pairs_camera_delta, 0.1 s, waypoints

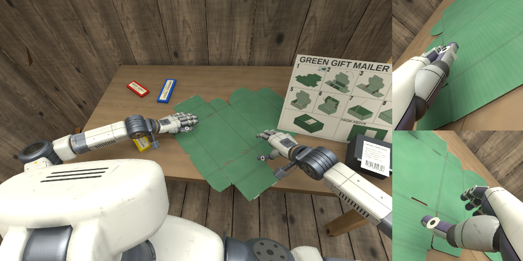R 273 79 771, -1 38 93, -40 -85 34, 58, tips 62 41 117, 23 116 118, 4 111 126, -13 101 122, -30 91 108. L -71 22 914, 30 46 84, -78 62 -6, 29, tips 55 -104 74, 27 -143 97, 5 -153 102, -18 -145 98, -40 -123 85. Base. Camera 1533, -10 -60 -80

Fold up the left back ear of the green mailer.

R: position x=+0 y=-1 z=+0 rotation rx=+0.3 ry=+0.3 rz=+0.0 grip=-14 thumb thumb_x=+7 thumb_y=+50 thumb_z=-33 index index_x=+4 index_y=+27 index_z=-21 middle middle_x=+1 middle_y=+40 middle_z=-22 ring ring_x=-3 ring_y=+35 ring_z=-16 little little_x=-8 little_y=+23 little_z=-14 | L: position x=+0 y=-1 z=+0 rotation rx=-0.2 ry=-0.1 rz=+0.0 grip=-1 index index_x=+0 index_y=+1 index_z=+0 middle middle_x=+0 middle_y=+0 middle_z=+0 ring ring_x=+0 ring_y=+0 ring_z=+0 little little_x=+0 little_y=+0 little_z=-1 | base forward=+0 left=+0 turn_left=+0.0
